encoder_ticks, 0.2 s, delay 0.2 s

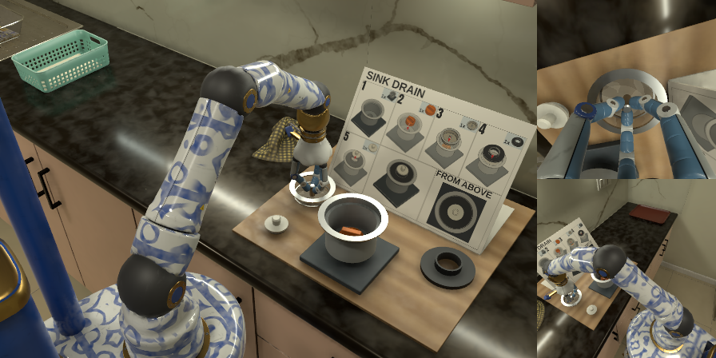R joints -20 42 -3 83 2 55 50, 573 166 46, 1 0 -100, 83 -55 1, 9, tips 0 -12 147, 11 7 146, -11 7 147. Torso joints 526. Base. Camera -161 -618 954, 47 61 -64, 78 -63 -3
1823,2524,2019,2994,2068,2670,2620,9,0,-12,147,11,7,146,-11,7,147,526,0,0,2048

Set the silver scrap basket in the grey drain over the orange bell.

1844,2443,2014,2995,2067,2751,2596,0,0,-1,142,0,0,139,2,-2,139,526,0,0,2048
